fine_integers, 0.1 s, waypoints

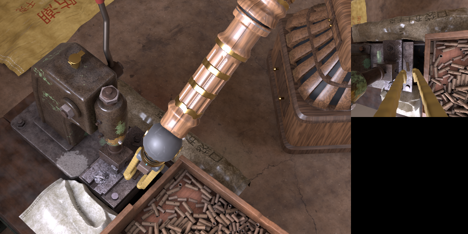R 890 596 648, 21 -15 -97, -78 56 -26, 23. Camera 878 1294 2217, -6 -49 -87, -100 7 3
89007,59612,64819,-13693,26701,-3527,2262

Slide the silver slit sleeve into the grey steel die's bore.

89153,58888,62459,-13684,26698,-3523,2262
